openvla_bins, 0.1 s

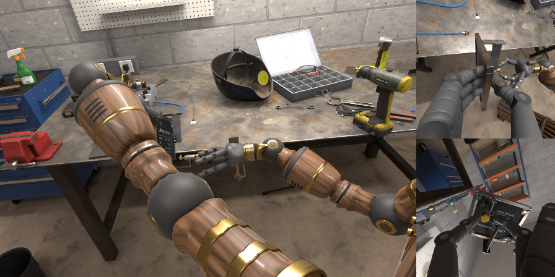R -23 60 843, -98 11 17, -13 31 -94, 26, tips 0 -23 145, 23 101 131, 0 22 146, -23 102 129. L -162 -43 729, 38 34 86, 93 -11 -36, 8, tips 0 15 145, 23 -7 146, 0 -10 147, -23 -9 147. Camera 596, -10 -81 -57

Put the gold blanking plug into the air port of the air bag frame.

127 127 128 144 125 126 55 128 128 128 128 128 128 128 128 128 128 128 128 128 128 128 128 128 128 0 128 128 128 128 128 128 128 128 128 128 128 128
